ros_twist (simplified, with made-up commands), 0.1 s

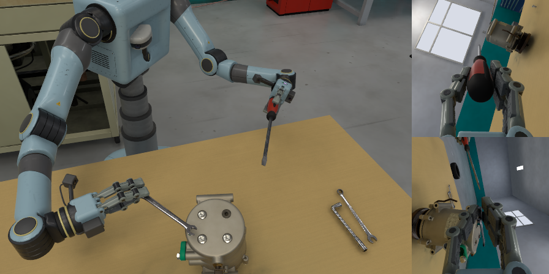R 506 -575 252, 53 85 4, 11 -11 99, 5. L 637 -85 211, 11 -98 15, -23 -17 -96, 30. Camera 851 -938 824, -35 67 -65, 88 47 1

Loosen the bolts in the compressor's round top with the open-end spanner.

right_twist: {linear: {x: 0.006, y: 0.005, z: -0.007}, angular: {x: 0.10, y: 0.01, z: -0.04}}
right_gripper: {position: 0.000}
left_twist: {linear: {x: 0.006, y: -0.001, z: 0.001}, angular: {x: 0.00, y: 0.00, z: 0.00}}
left_gripper: {position: 0.001}
